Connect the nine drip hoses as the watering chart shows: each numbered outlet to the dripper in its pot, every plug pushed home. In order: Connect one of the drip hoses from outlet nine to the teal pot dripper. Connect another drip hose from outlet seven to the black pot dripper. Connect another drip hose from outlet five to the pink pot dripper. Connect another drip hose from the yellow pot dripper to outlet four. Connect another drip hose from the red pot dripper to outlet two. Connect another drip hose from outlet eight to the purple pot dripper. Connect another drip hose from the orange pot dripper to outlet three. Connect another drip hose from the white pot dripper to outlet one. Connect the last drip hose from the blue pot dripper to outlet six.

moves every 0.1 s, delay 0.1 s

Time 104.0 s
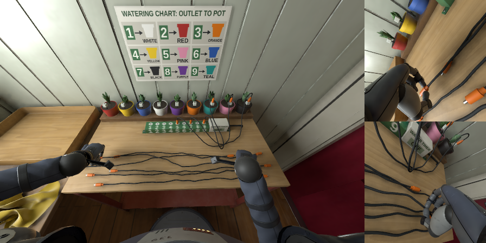C549 R565640302523597491536500593000t517545606i518559607m506544563r490541557l478541551e573632220 L397642312466594501503502400002t517466606i518442608m507455562r490457556l478458551e361560237 E500548

R501499505500497500500r500502499
R502499510500494500500
R502500515500491500500e514498511
R503500519500488500500e516497512
R504500522500486500500e515497513
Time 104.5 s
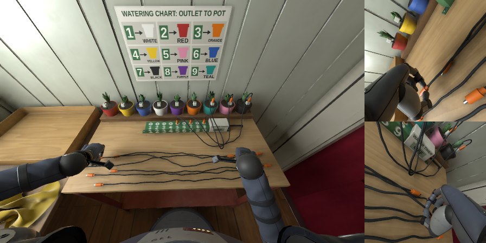C549 R566640307524597493528500596000t517545606i518559607m506545563r490543556l478542551e577632223 L397642312466594501503502400002t517466606i518442608m507455562r490457556l478458551e362560237 E500548

R503501524501485501500e516496514
R504502525501485501500
R504504525500484500500
R504506523500485500500 Li501505497
R503507520500487501500
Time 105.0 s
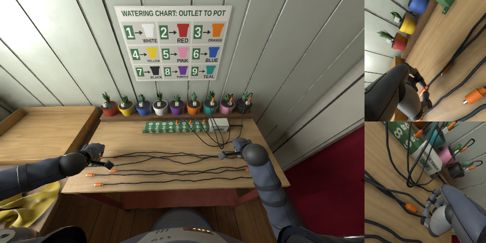C549 R568641320525597500499500600000t517545606i518559607m506545563r490543556l478542551e586630231 L397642312466594501503502400002t517466606i518442608m507455562r490457556l478458551e361560237 E500548

R503510517500489501500
R502512513501492500500
R501511508501495500500
R500509503
R500505500t501504496i501494497m500500503r500499502l500499501
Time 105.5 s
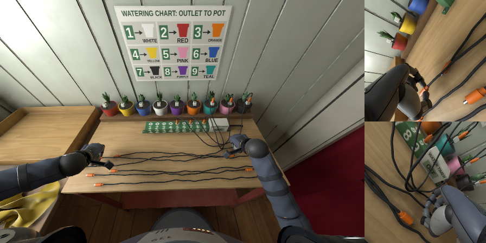C549 R569646329524597504481500598000t517545606i518559607m506545563r490543556l478542551e591627234 L397642312466594501503502400002t517466606i518443608m507455562r490457556l478458551e361560236 E500548

R500502500t500493500i500501500m500499506r500499504l500499503
Rt500486501i499505501m500497509r500498508l501497506
R500500500t500485502i499506501m500498506r500499505l501498507
Rm500499504
Rt500496500m500501503r500500502l500500502
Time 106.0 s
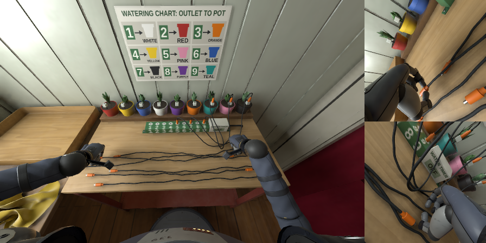C549 R569648329524597505481500598005t517533607i518563607m506542571r490541563l479539557e591627234 L397642312466594501503502400002t517466606i518443608m507455562r490457556l478458551e361560237 E500548

Rt500500499l500500501
Rr500500502
hold
Rr500499501
hold
R501499500
R502492500500500499500
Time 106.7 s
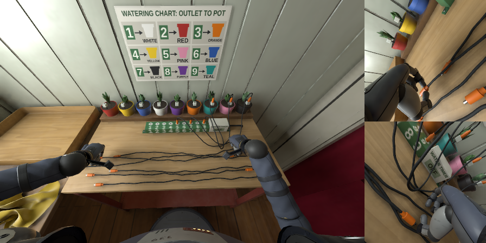C549 R569648329524597505481500598009t518529606i518565607m506543574r490540566l478539560e591627234 L397642312466594501503502400002t517466606i518443608m507455562r490457556l478458551e361560237 E500548

R504484501501501498500
R508480502502504495500
R512480503502506492500
R513484504502506492500
R511490503501505493500
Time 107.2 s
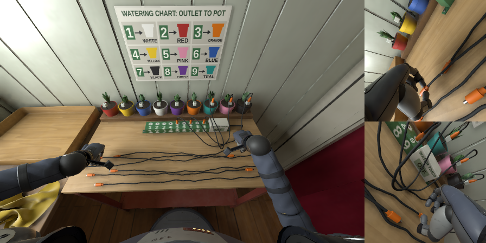C549 R574639330532594506487498599009t518529606i518565607m506543574r490540566l478539560e592627237 L397642312466594501503502400002t517466606i518443608m507455562r490457556l478458551e361560237 E500548

R506495501500503496500
hold
hold
hold
R503505501501497494500
R506510502502494489500
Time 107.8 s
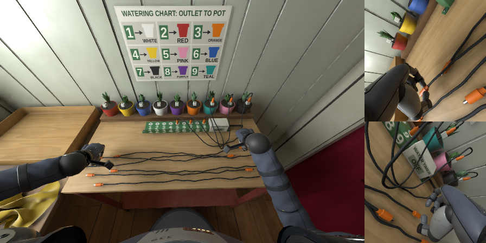C549 R576637331537593505491499600009t518529606i518565607m506543574r490540566l478539560e592627240 L397642312466594501503502400002t517466606i518443608m507455562r490457556l478458551e361560237 E500548

R507513502502493487500
R507515502502493487500
R505518501502495491500
R503519501501497494500
R502515501501498497500
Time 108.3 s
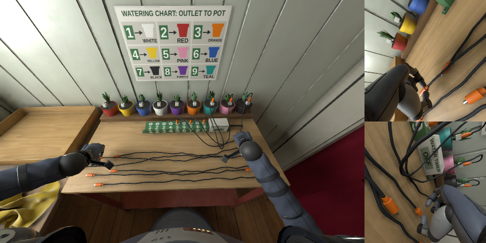C549 R580644332555582513479498598009t518529606i518565607m506543574r490540566l478539560e596625235 L397642312466594501503502400002t517466606i518443608m507455562r490457556l478458551e361560237 E500548

R500510500
R500505500500500500500
hold
R500502500
Rt500504501i500496501
hold
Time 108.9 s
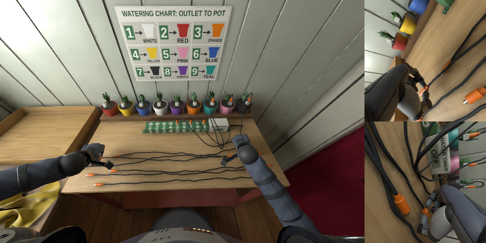C549 R580648333557581515477498597009t517530606i518565607m506543574r490540566l478539560e596625233 L397642312466594501503502400002t517466606i518443608m507455562r490457556l478458551e362560237 E500548

Ri501495500
Rt501502500i501495500
Rt501502500i501495500
Ri501495500
Rt501499499i500499499
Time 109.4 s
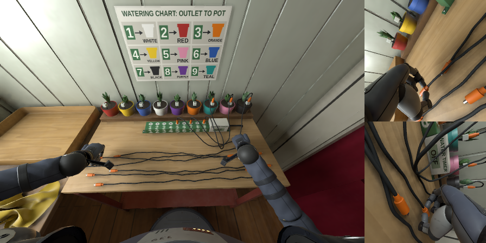C549 R580648333557581515477498597002t517534606i518560608m506543574r490540566l478539560e596625233 L397642312466594501503502400002t517466606i518443608m507455562r490457556l478458551e362560237 E500548

Rt501503497i501496497m500500498r500501498l500501498
Rt501508496i501492496m500500497r500500497l501500497
Rt501509496i501491496m500500497r500500497l501501497
R500501499t501509496i501490496m500500497r500500497l501501497
R500497499499500501500t502510496m500500497r500500497 Lt499496498
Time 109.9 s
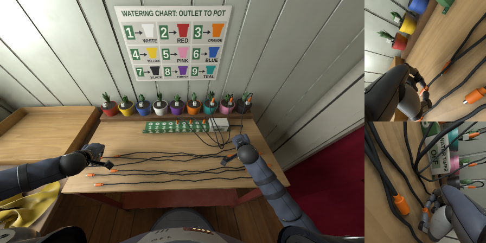C549 R580648333557581515477498597001t517534605i518558607m507543571r490540563l479539557e596625233 L397642312466594501503502400002t517466606i518443608m507455562r490457556l478458551e362560237 E500548

R499491498499500503500i502490495m500500497r500500497l500500498
R498487498499500505500t501509496i502491496m500500497r500500497l500500498
R497488498499500507500t500505497i501494497m500500497l500500498
R496490498498500507500t500504498i501496498m500500497r500501497l500501498
R497492499498500507500m500500497l500501498
